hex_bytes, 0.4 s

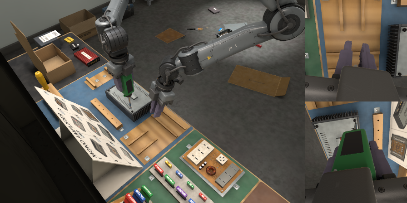R -152 651 674, 0 100 0, -72 0 -69, 46. L -37 736 595, -30 94 -17, -50 0 86, 17. Base. Camera 868, -5 75 66, 100 7 0

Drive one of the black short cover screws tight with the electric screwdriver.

8147F180B8008008009BE800800800800800800D17800800800
